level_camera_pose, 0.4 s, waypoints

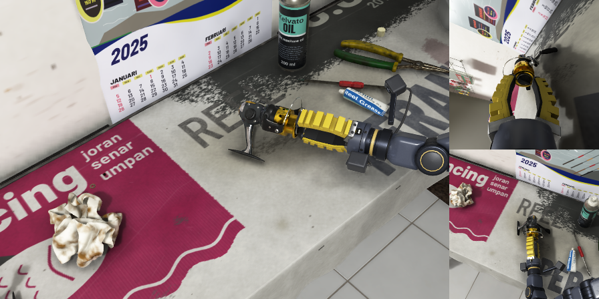R 96 517 536, -90 6 43, 20 93 30, 30. Camera 564, -4 72 69, 100 6 0
R524629384410506543520593530030

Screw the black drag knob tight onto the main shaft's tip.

R524629384410506544543529585028
